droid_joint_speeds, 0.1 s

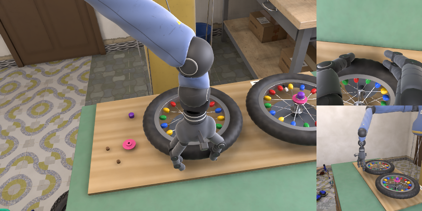R joints 87 23 -122 77 -56 3 -118, 858 -159 85, 2 0 -100, -9 -100 0, 80, tips 0 -52 177, 15 50 178, -15 52 178. Torso joints 878. Camera 1359 -313 789, -74 9 -67, 22 97 -11

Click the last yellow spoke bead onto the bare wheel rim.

[0.01, 0.06, 0.02, 0.20, -0.01, -0.10, 0.11, 0.47, 0.000, 0.000, 0.000, 0.000, 0.000, 0.000, 0.000, 0.000, 0.000, 0.000]
